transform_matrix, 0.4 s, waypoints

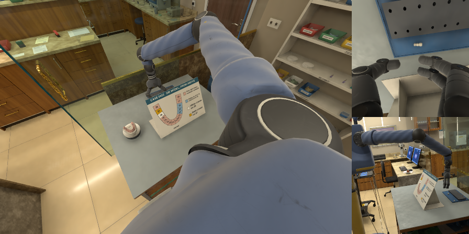R 787 -526 953, -19 1 -98, -42 -91 7, 39, tips 0 -35 161, 15 27 160, -15 28 160. Base. Head -45 52. Camera 112 -63 1731, 43 -43 -79, -71 -71 0
matrix: 0.889 -0.417 -0.192 0.787 -0.422 -0.906 0.013 -0.526 -0.179 0.070 -0.981 0.953; gripper: 0.039; thumb: 0.000 -0.035 0.161; index: 0.015 0.027 0.160; middle: -0.015 0.028 0.160
base: 0.000 0.000 0.000
head: -0.787 0.906

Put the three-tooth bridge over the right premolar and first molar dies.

matrix: 0.855 -0.480 -0.196 0.793 -0.484 -0.875 0.032 -0.558 -0.187 0.068 -0.980 0.919; gripper: 0.033; thumb: 0.000 -0.028 0.158; index: 0.015 0.028 0.160; middle: -0.015 0.027 0.160
